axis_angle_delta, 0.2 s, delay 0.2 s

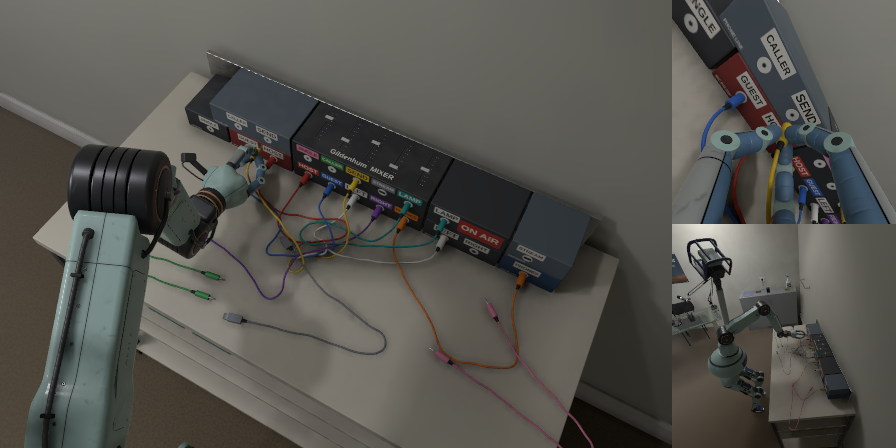R 635 232 83, 96 6 -26, 18 -85 49, 5, tips 0 -11 145, 8 5 144, -10 6 145. Base. Camera 63 -262 1046, 46 24 -86, 48 -88 2

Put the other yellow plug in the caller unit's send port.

position: 0.5 0.0 -0.1; rotation: 0.00 0.01 -1.00 1.0; gripper: 0.8; thumb: 0.0 1.7 -1.0; index: -2.0 -1.2 -1.5; middle: 2.2 -1.3 -1.6
base: 0.0 0.0 0.0
